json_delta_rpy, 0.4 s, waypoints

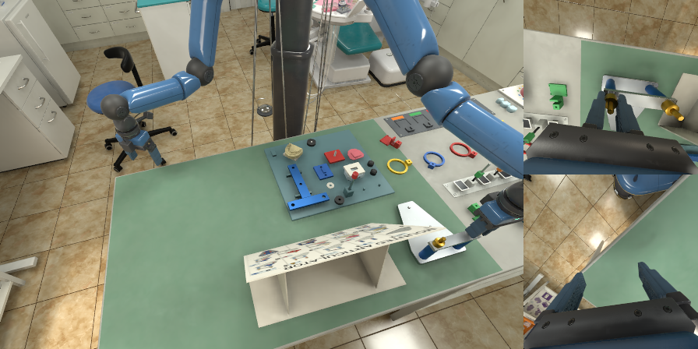R 492 -396 86, 0 0 -100, 0 100 0, 94. L 513 645 119, 0 0 -100, 50 -87 0, 23. Base. Camera 957 211 761, -58 -21 -79, -29 96 -4

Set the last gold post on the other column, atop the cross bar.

{"right": {"position": {"x": -0.1, "y": -0.1, "z": 0.0}}, "left": {"position": {"x": 0.3, "y": 0.4, "z": -2.9}, "rotation": {"roll": 0.0, "pitch": -0.1, "yaw": 0.0}, "grip": 0.20}, "base": {"forward": 0.1, "left": 0.0, "turn_left": 0.0}}
